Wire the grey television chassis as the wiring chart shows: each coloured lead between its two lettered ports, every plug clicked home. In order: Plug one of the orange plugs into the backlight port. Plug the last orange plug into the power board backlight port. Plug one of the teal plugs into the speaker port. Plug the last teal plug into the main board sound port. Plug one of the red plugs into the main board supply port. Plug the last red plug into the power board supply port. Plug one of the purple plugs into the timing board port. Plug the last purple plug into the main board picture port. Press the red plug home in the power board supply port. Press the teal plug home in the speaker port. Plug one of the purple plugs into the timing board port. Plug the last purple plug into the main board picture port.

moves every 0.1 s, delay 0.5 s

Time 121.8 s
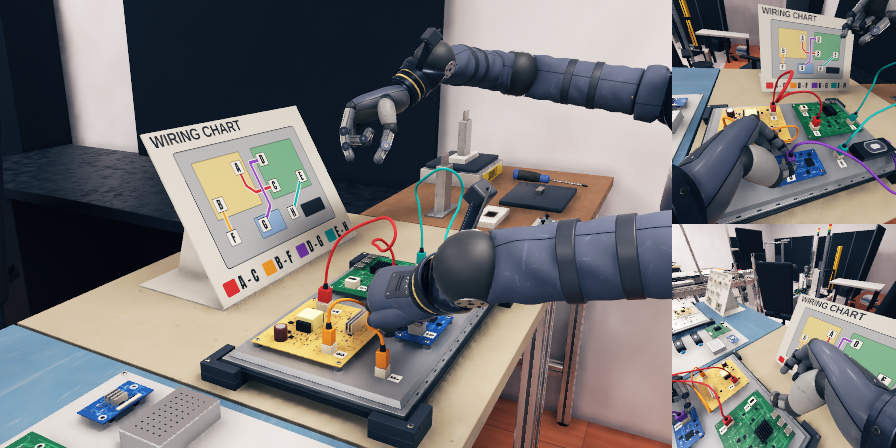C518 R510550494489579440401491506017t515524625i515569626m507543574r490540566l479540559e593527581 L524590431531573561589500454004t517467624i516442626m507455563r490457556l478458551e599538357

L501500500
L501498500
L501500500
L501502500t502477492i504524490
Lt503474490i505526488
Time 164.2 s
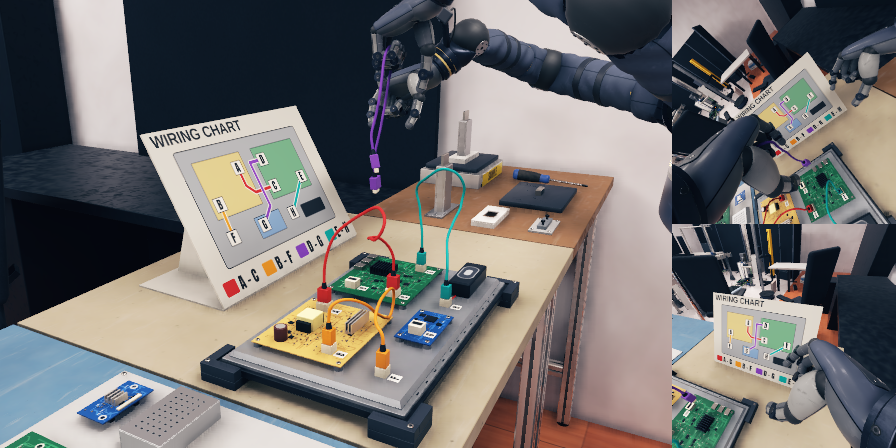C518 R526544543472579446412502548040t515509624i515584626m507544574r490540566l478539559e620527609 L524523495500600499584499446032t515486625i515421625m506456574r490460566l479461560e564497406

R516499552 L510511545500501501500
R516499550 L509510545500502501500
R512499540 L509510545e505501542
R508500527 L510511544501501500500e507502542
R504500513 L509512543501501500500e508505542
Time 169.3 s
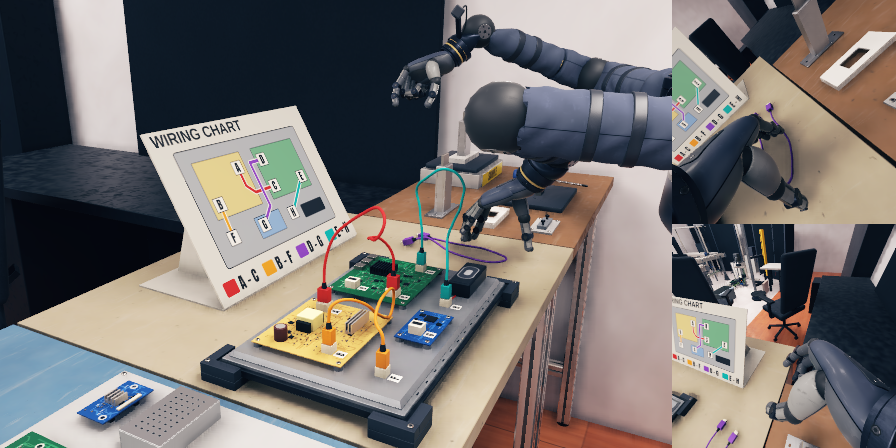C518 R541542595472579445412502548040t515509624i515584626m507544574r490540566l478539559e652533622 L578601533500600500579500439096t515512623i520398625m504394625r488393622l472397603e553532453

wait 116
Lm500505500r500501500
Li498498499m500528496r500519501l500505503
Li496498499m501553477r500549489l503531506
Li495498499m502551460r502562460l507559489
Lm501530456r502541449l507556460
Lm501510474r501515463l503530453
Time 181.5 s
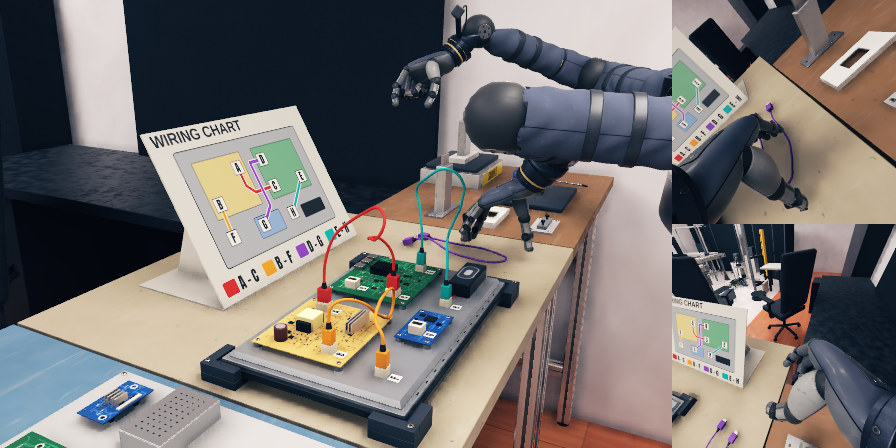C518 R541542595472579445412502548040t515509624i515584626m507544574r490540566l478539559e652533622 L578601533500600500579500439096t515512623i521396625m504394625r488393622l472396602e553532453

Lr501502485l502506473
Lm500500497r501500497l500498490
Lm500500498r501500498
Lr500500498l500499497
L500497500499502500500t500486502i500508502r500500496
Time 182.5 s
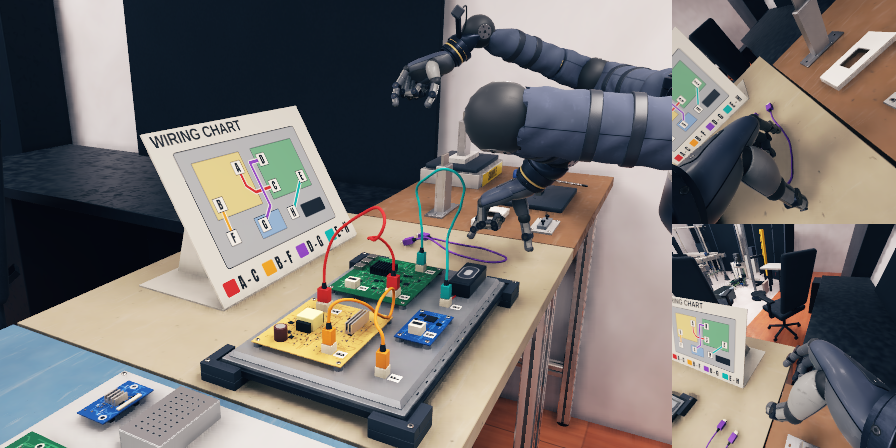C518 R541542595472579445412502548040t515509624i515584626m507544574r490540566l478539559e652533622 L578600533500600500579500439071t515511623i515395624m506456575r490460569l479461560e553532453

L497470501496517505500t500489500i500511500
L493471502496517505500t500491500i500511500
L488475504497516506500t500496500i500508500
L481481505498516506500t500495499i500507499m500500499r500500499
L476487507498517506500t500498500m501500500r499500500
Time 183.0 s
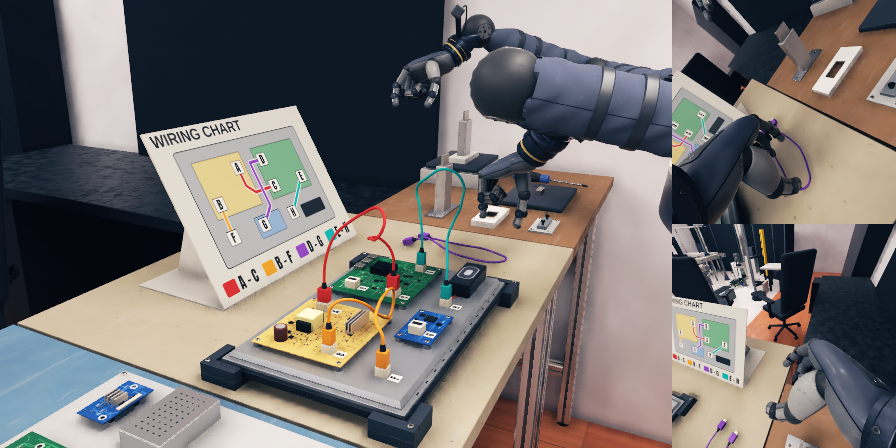C518 R541542595472579445412502547040t515509624i515584626m507544574r490540566l478539559e652532622 L578587533492599494562500421037t515488625i515415626m506456575r490460566l479461559e553521451

L472493507498517507500t500495499i500507499m500500499e500496488
L471499508499517507500t501487497i501514497m500500497r500499498l500499498e499499489
L471502508499517507500t500498499i500501500m499500500r500499500l501500500
L471506507500517507500t500503501i499496501m500500502r500500501l500500501
L471508506500517507500i499493502
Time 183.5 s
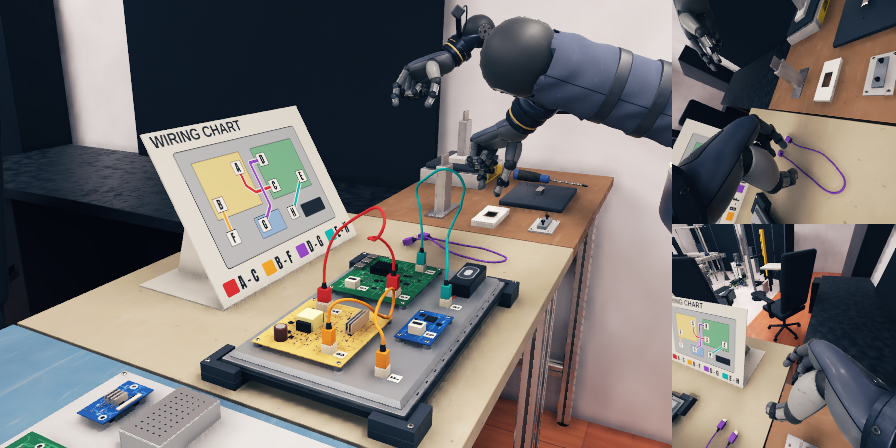C518 R541542595472579445412502548040t515509624i515584626m507544574r490540566l478539559e652533622 L571573535478597492534500406019t515476624i515429625m506457574r490460566l479461559e554512444

L473512506500517507500
L476517506501517507500
L479522505502517507500t500501500
L483526503502517507500e496517494
L486530502502517507500e497516495
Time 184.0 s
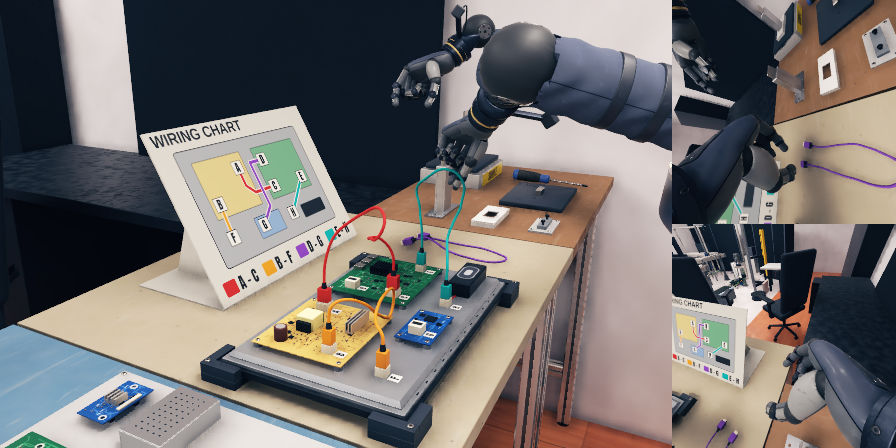C518 R541542595472579445412502548040t515509624i515584626m507544574r490540566l478539559e652533622 L554573539464593500503501400013t515473624i515433625m506457574r490460566l479461559e553514439

L488530501503517506500e497518495
L490528501503514505500e498515496
L492523501502509504500e499511499
L496515501501505502500e499510500
L498506500e500503499
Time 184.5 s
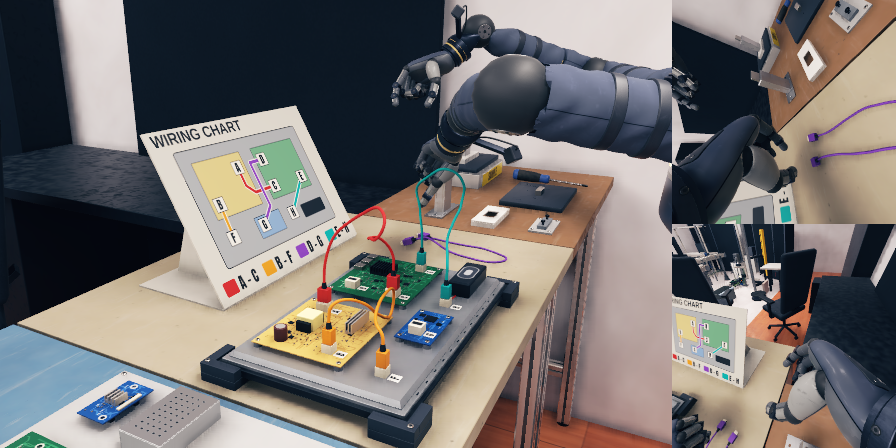C518 R541542595472579445412502548040t515509624i515584626m507544574r490540566l478539559e652532622 L542583543455588514471501404016t515475624i515432625m506457575r490460566l478461560e551523436

Re501498500
L501501500
hold
hold
hold
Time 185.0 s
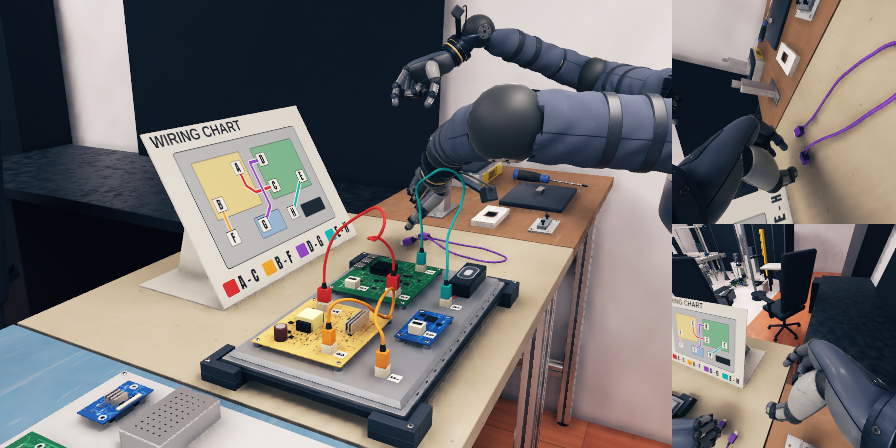C518 R541542595472579445412502548040t515509624i515584626m507544574r490540566l478539559e652532622 L538595544453584526454501411016t515475624i515432625m506457575r490460566l478461560e550531435

L499506501
L498512501499500501500
L498518501
L498519502499501500500
L499517501
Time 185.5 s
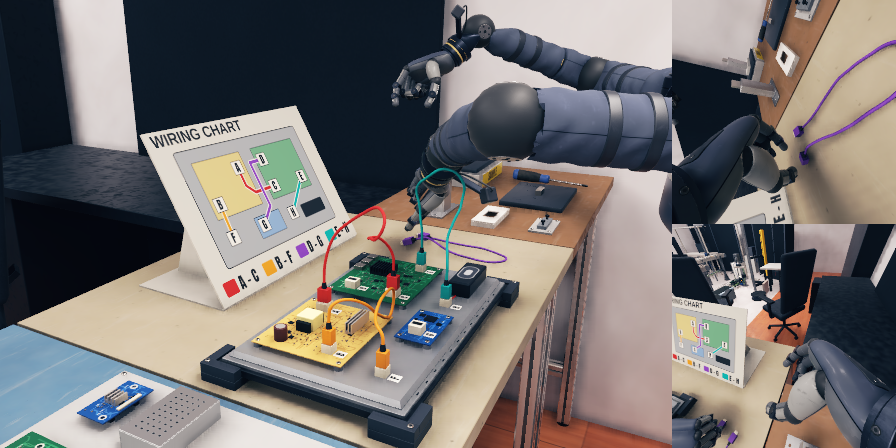C518 R541542595472579445412502548040t515509624i515584626m507544574r490540566l478539559e652532622 L538595544453584526454501411016t515475624i515432625m506457575r490460566l478461560e550530435

L499512500
hold
hold
L500501500
Lt500495500i500505500
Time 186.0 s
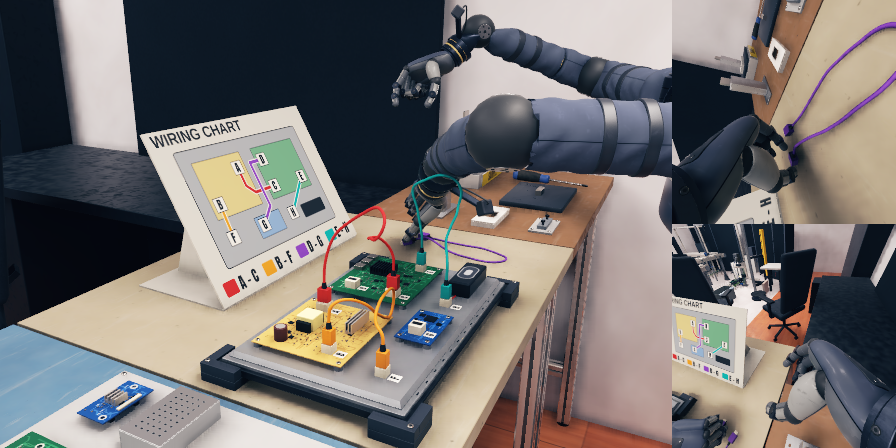C518 R541542595472579446412502548040t515509624i515584626m507544574r490540566l478539559e652532622 L537602545453585525453500412016t515475624i515432625m506457575r490460566l478461560e550534437

hold
Lt500495500i500506500
Lt500496500i500506500
Lt500496500i501506500
Lt500496500i501506500
Lt500495498i501506498m500500499r500500499
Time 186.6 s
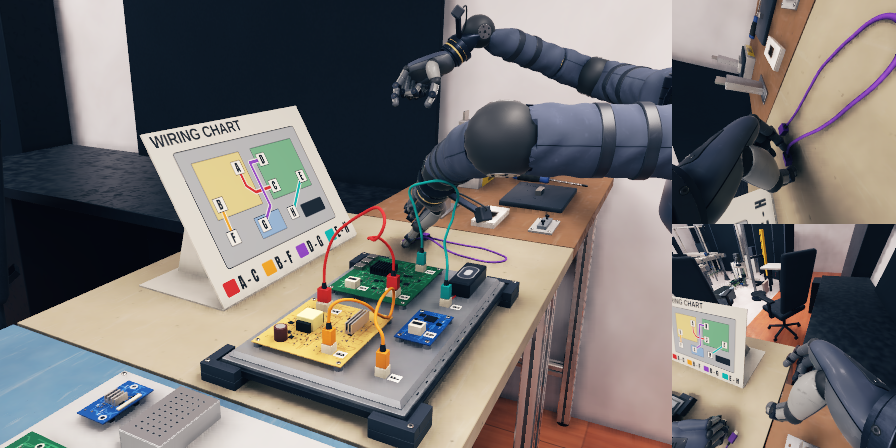C518 R541542595472579445412502548040t515509624i515584626m507544574r490540566l478539559e652532622 L537604545453584525453500412012t515473624i515434626m506457575r490460566l478461560e550536438

Lt501486495i502514494m500500497r500500497l501500498
Lt503477491i504522490
Lt503476491i504522490m500500497r500500497l501500497
Li503522490m500500497r500500497
Li500523490m500500497r500500497l501500497
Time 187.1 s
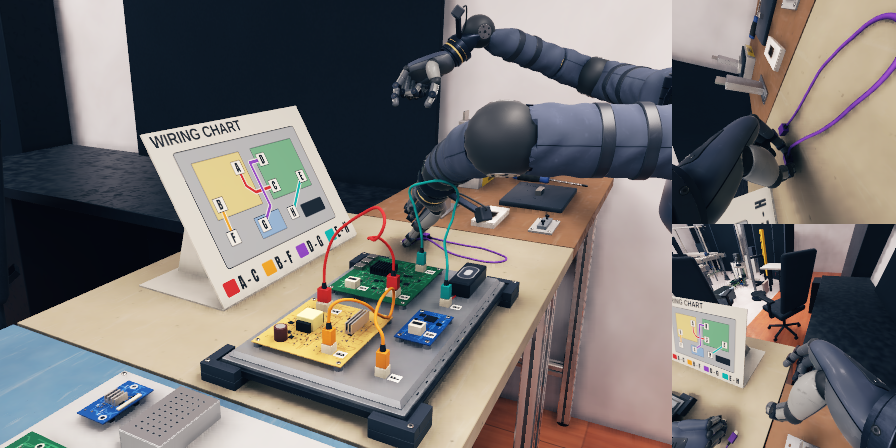C518 R541542595472579445412502548040t515509624i515584626m507544574r490540566l478539559e652532622 L537604545453584525453500412006t515469625i516440626m506457575r490460566l478461560e550536438

Lt505477492m500500497r500500497
Lt507478492i499522490m500500497r500500497l500500498
Lt508477492m500500497r500499497l500500498
Lt509477491m500500497l500499498
hold
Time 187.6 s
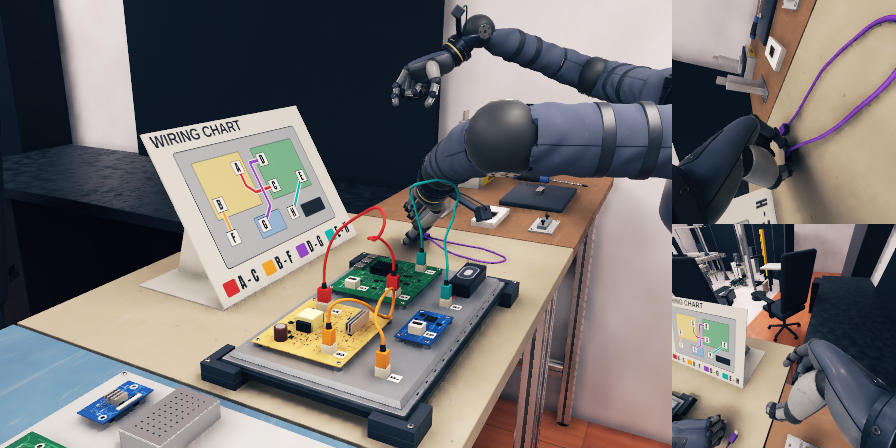C518 R541542595472579445412502548040t515509624i515584626m507544574r490540566l478539559e652532622 L537604545452584525453500412003t513467624i521442625m506456570r490460562l479461556e550536438

Li504521491m500499498r500499498l500499498
hold
hold
Lt502476491m500499499r499498499l500499499
L501494499
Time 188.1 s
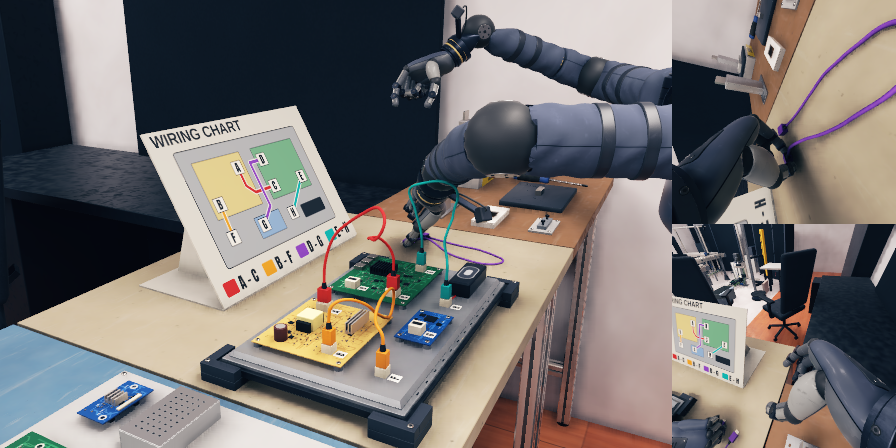C518 R541542595472579445412502548040t515509624i515584626m507544574r490540566l478539559e652532622 L537604545453584525453500412004t517468624i516442625m506456565r490460558l479460553e550536438

L502480498500499500500
L505467494499495497500
L510459488497490493500
L515459480496487491500e504465485
L518463474496486490500
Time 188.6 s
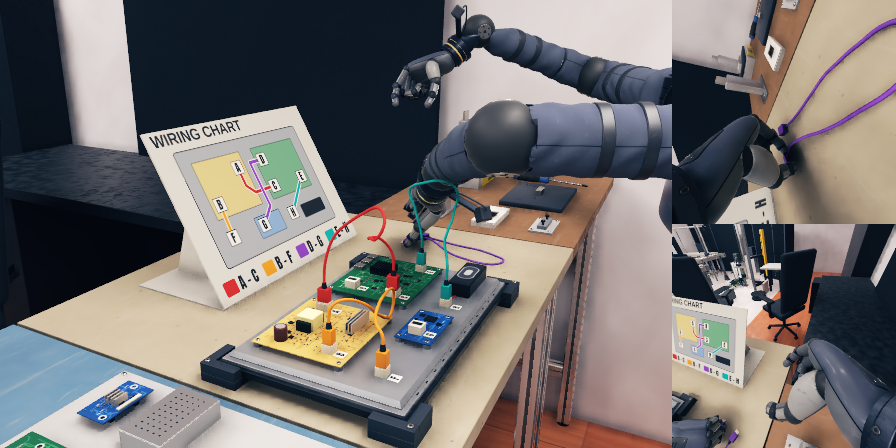C518 R541542595472579445412502548040t515509624i515584626m507544574r490540566l478539559e652532622 L537604544453584525453500412004t518467624i516442625m507455563r490458556l478459551e550536438

L521471468497486489500
L522479462497486488500
L523486458497485488500t501477491
L523491457498485488500e510487463
L523493457499486489500e512489461
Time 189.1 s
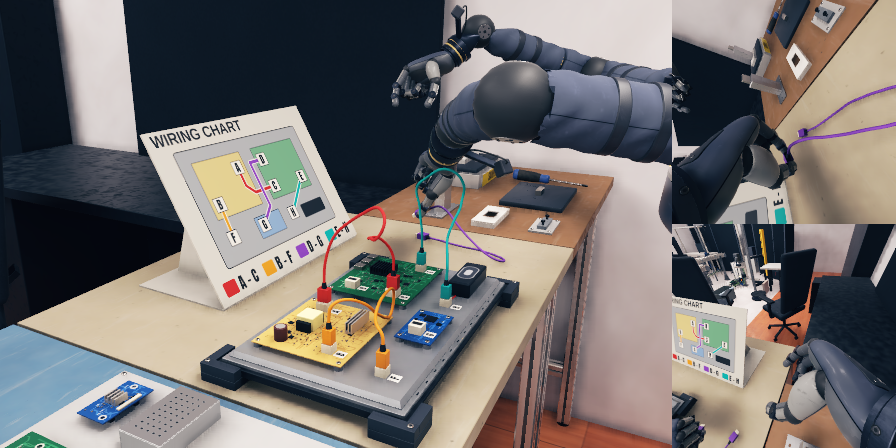C518 R541542595472579445412502547040t515509624i515584626m507544574r490540566l478539559e652532622 L542585537458590515467500406004t518467624i516442625m507454563r490457556l478458551e551524432

L523494456499486489500
L522494455500486488500
L521495454501485488500
L518495453501485488500
L514496451502486488500e531508448
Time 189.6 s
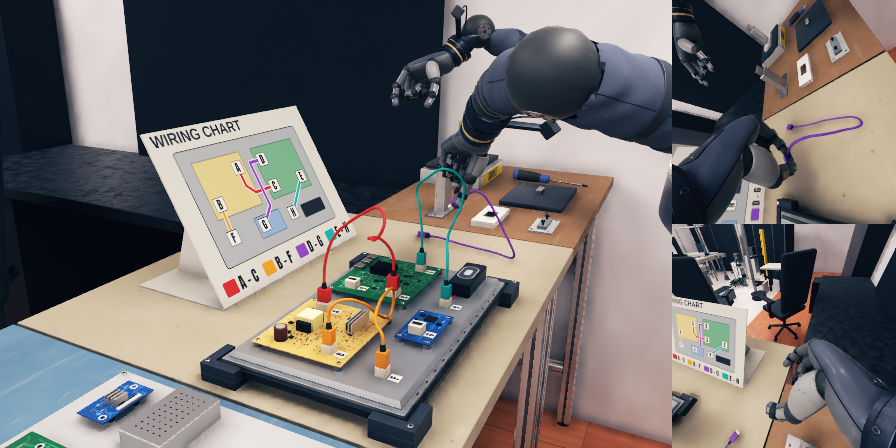C518 R541542595472579445412502547040t515509624i515584626m507544574r490540566l478539559e652532622 L555575516476597502494501400004t517467624i516441625m507454563r490457556l478458551e555515415

L504496451503486489500
L492497451503486489500
L481499451503486489500
L475500453504486489500t500477491i504522490
L472500455505486490500
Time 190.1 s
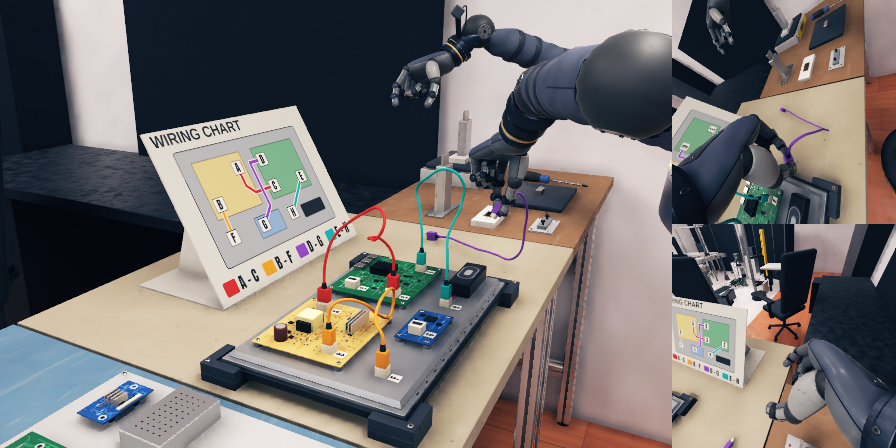C518 R541542595472579445412502547040t515509624i515584626m507544574r490540566l478539559e652532622 L567571491496600501521501402004t517467624i516441625m507454563r490457556l478458551e564515390

L470500457505486490500
L467500458506486490500
L465500460507486491500
L463501463507486492500
L460502466507486492500
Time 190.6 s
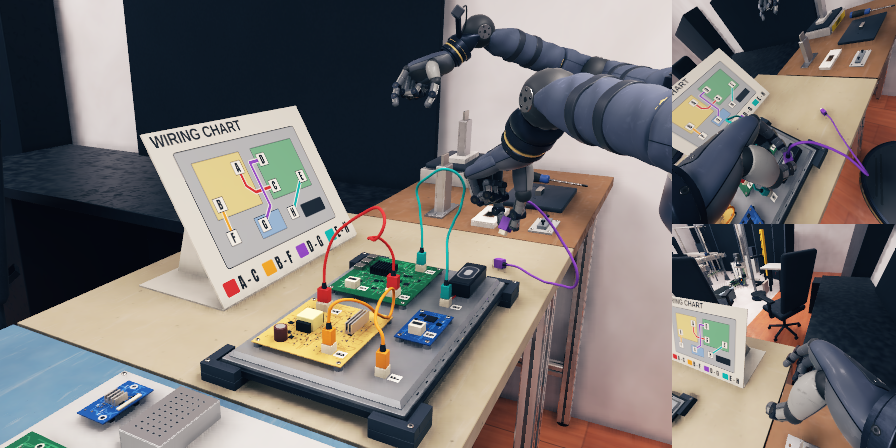C518 R541542595472579445412502547040t515509624i515584626m507544574r490540566l478539559e652532622 L560570465515598510546502411004t516467624i516441625m507454563r490457556l478458551e586527364

L459505468507486492500
L459510470508485493500
L467521474508485494500
L479536479509486494500
L489541486507488496500
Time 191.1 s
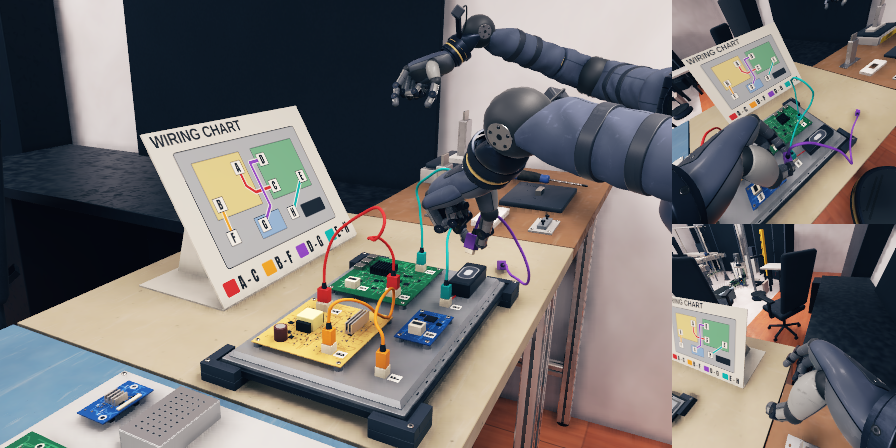C518 R541542595472579445412502548040t515509624i515584626m507544574r490540566l478539559e652532622 L542569444526592528568503427004t515467624i516441625m507454563r490457556l478458551e600534356

L496534493504493498500
L499521497
L500510499500499500500
hold
Lt504477491
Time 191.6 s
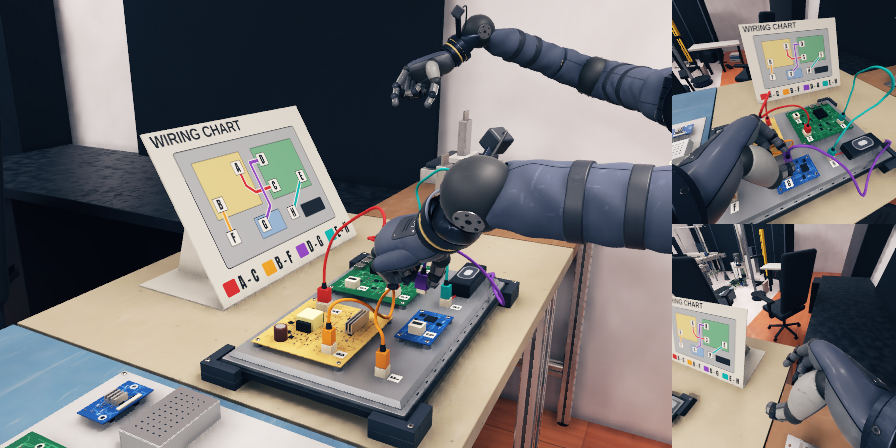C518 R541542595472579446412502548040t515509624i515584626m507544574r490540566l478539559e652532622 L525580431528582550585503448004t515467624i516441625m507454563r490457556l478458551e601536356

hold
hold
hold
hold
hold
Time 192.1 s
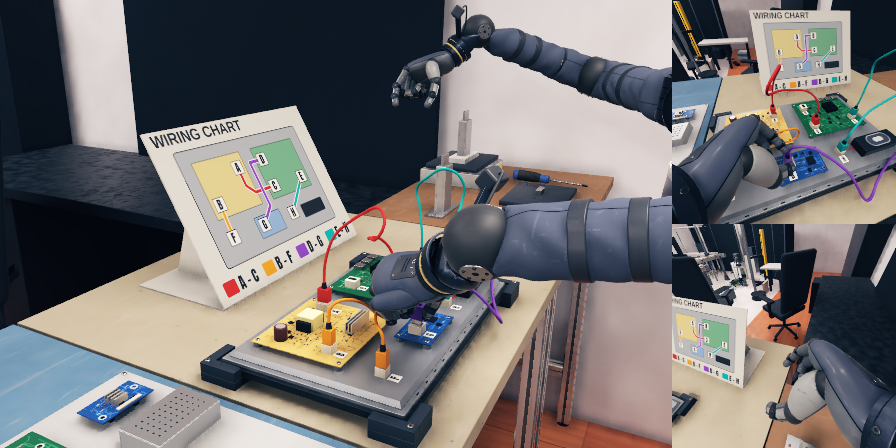C518 R541542595472579445412502548040t515509624i515584626m507544574r490540566l478539559e652532622 L524587430526581553588503452004t515467624i516441625m507454563r490457556l478458551e601537355

L500501502499500499500
L500501503499499498500
L500501504499498498500
L500501503498498498500
L500502502
L500503501500500499500
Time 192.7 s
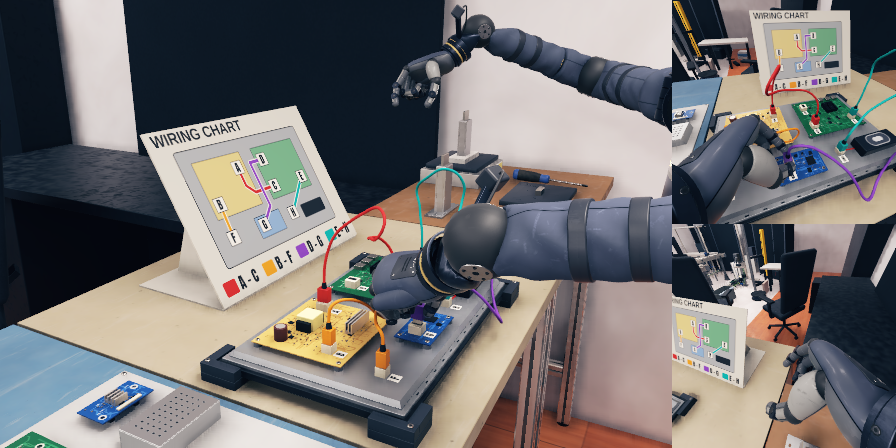C518 R541542595472579445412502548040t515509624i515584626m507544574r490540566l478539559e652532622 L524587430526581552588503452004t515467624i516441625m507454563r490457556l478458551e601537355

L500504500
L500504500
L500504500
L500505500
L500506500
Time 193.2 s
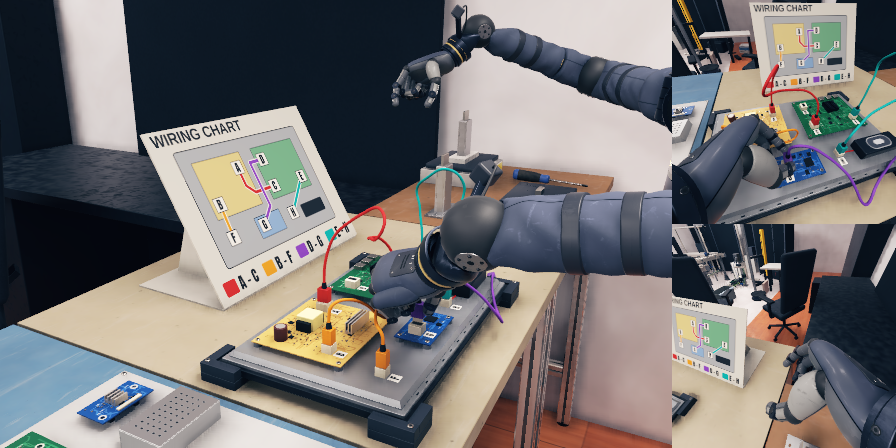C518 R541542595472579445412502548040t515509624i515584626m507544574r490540566l478539559e652532622 L524587432528581551589499454004t515467624i516441625m507454563r490457556l478458551e600537356

L501507500
Lt501476491i504524490
L501506500
hold
hold
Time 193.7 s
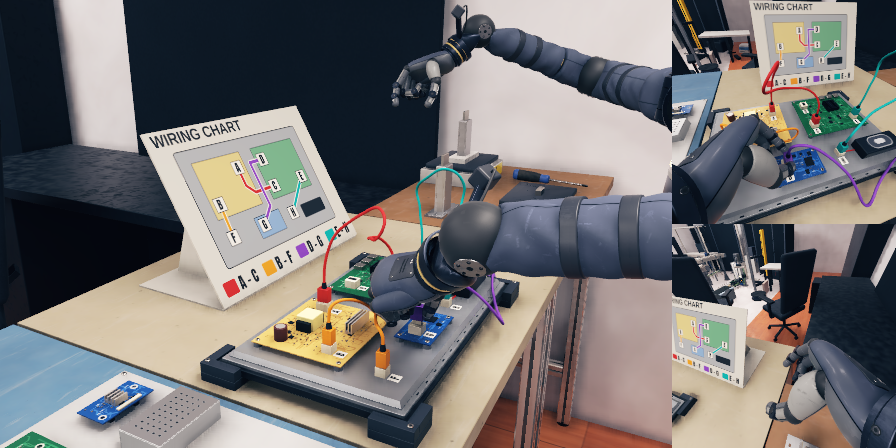C518 R541542595472579445412502548040t515509624i515584626m507544574r490540566l478539559e652532622 L524588432528581551589499454004t516467624i516441625m507454563r490457556l478458551e600537356

L500506499500501500500
L500506499500502500500
hold
L500506499500502500500
hold
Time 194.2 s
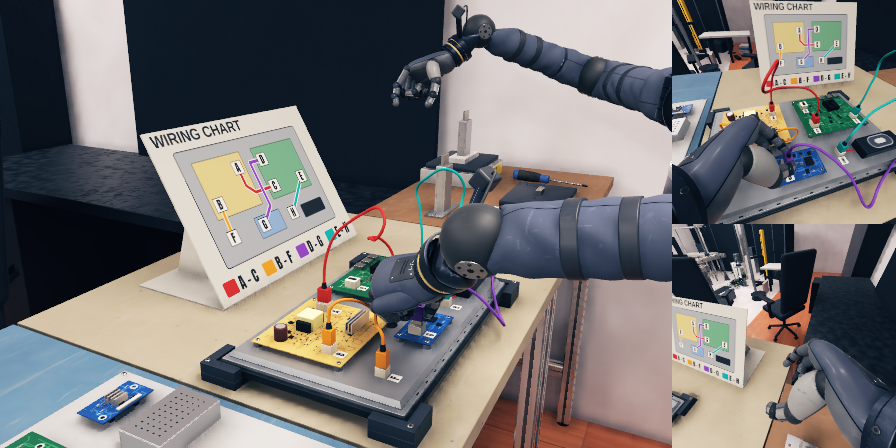C518 R541542595472579445412502548040t515509624i515584626m507544574r490540566l478539559e652532622 L524589432528581552589499454004t516467624i517441626m507454563r490457556l478458551e600537356

hold
hold
L501507499500500500500
L501508499500499501500
L500509499
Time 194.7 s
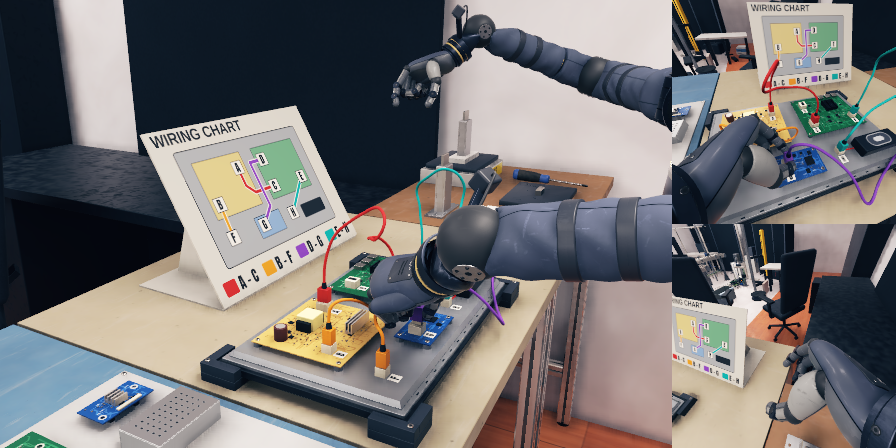C518 R541542595472579445412502548040t515509624i515584626m507544574r490540566l478539559e652532622 L524589431529581551587500451004t516467624i517441626m507454563r490457556l478458551e599537356

L500510499
L500512499
L501514500
L501515500
L501514500
hold
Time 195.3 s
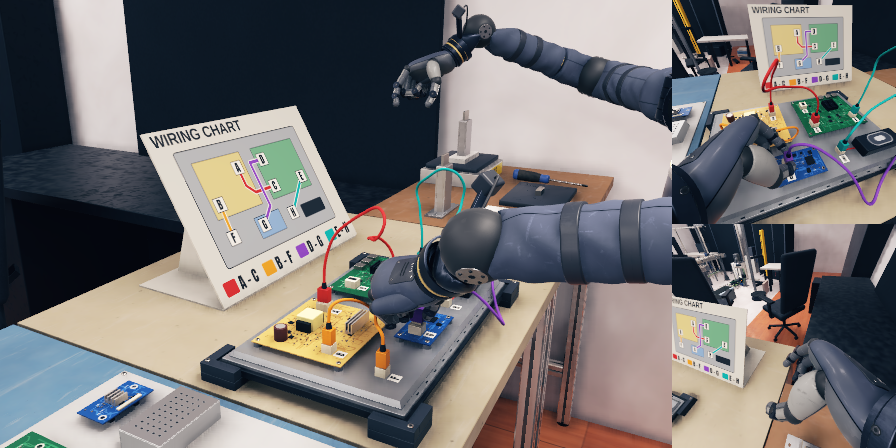C518 R542542595472579445412502548040t515509624i515584626m507544574r490540566l478539559e652532622 L524589431527581552588501452004t517467624i517441626m507454563r490457556l478458551e600537356

hold
L501510499
L501505499
L501502500
L501501500
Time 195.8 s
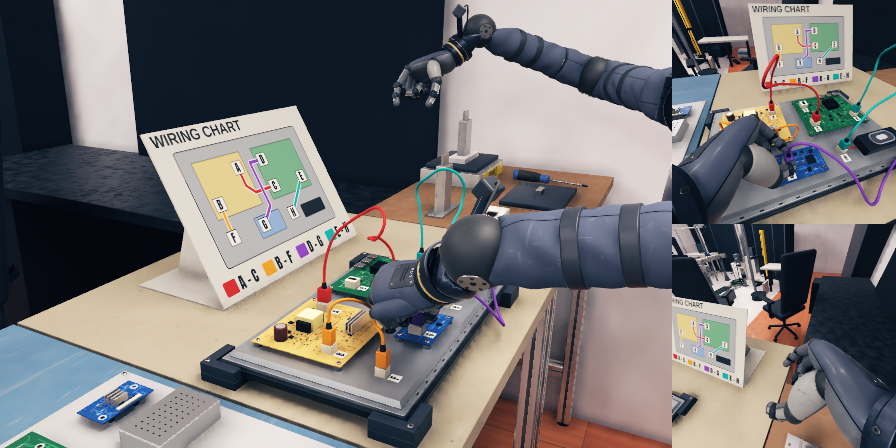C518 R542541595472579445412502547040t515509624i515584626m507544574r490540566l478539559e652532622 L524591431526581552588502452004t518467624i517442626m507454563r490457556l478458551e599537356

L500503499
L500505500
hold
hold
hold
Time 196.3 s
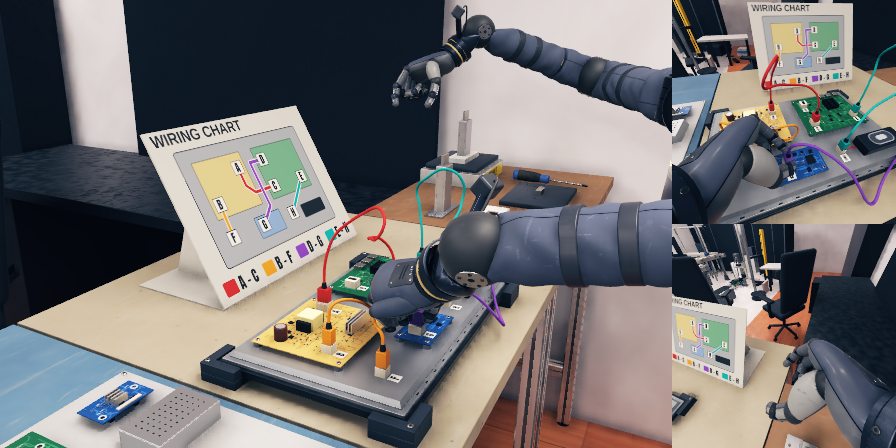C518 R541542595472579445412502548040t515509624i515584626m507544574r490540566l478539559e652532622 L524590431527581552588501452004t516467624i517441626m507454563r490457556l478458551e600537356

L499502500500500500500
hold
hold
hold
L500501500
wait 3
L499502500
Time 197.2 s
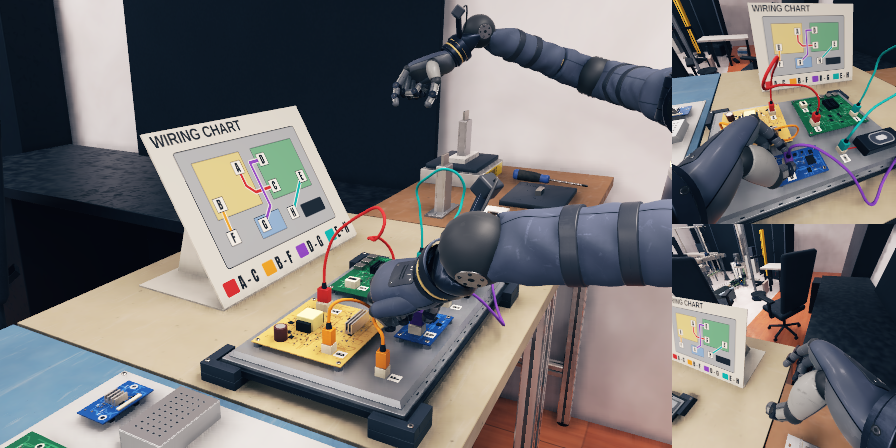C518 R541542595472579445412502548040t515509624i515584626m507544574r490540566l478539559e652532622 L524590431527581552588501452004t516467624i517442626m507454563r490457556l478458551e600537356

L500504500t501484495i502515494m500501503r500501502l500501501
L501505499t499498499i499500499r500501504l501501503
Lt499507500i498490500m500501509r500502508l501502508
Lt498509500i498490500m500501508r500501505l501501505
Lt499508501i499490500
Lt500503500i500497500r500500502l500500502
Lm500500501
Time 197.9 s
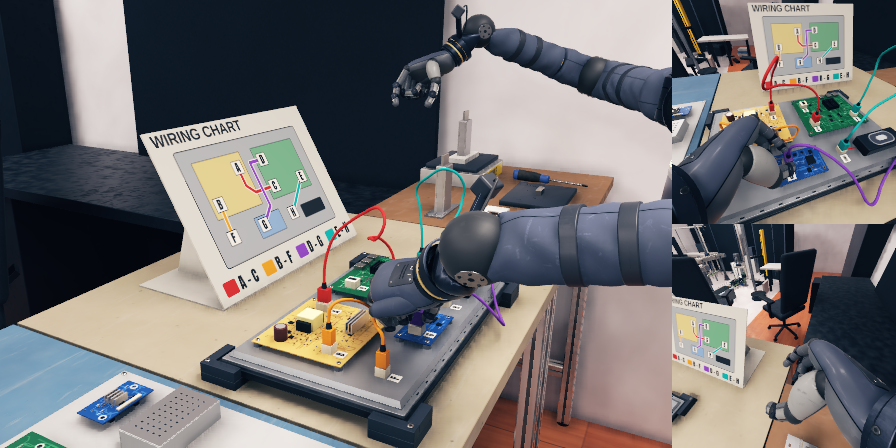C518 R541542595472579445412502548040t515509624i515584626m507544574r490540566l478539559e652532622 L524590431527581552588501452004t516468624i517442626m507455564r490457556l478458551e600537356

Lr500500502
Li500501500r500500502
hold
hold
hold
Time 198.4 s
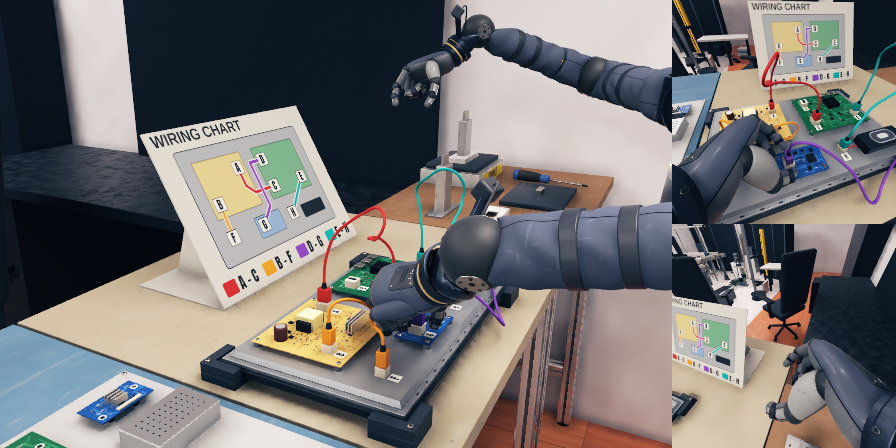C518 R541542595472579446412502548040t515509624i515584626m507544574r490540566l478539559e652532622 L524591431527581552588501452018t515476625i515430625m507456573r490459563l479460557e600537356

hold
L499498499
L497488496
L496476491
L496465486
L498459483
L500457482
L501456483t500505500i500495500
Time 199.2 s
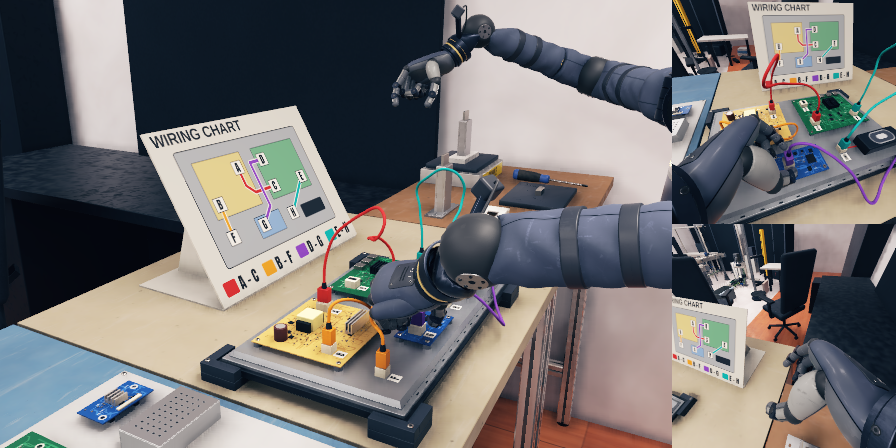C518 R541542595472579445412502548040t515509624i515584626m507544574r490540566l478539559e652532622 L524590431527581552588501452017t515475624i515431626m507457574r490459566l478460559e600537356

L501455486t500514500i500487500
L500454490
L498453493t500508500i500492500
L498456494
L498466495
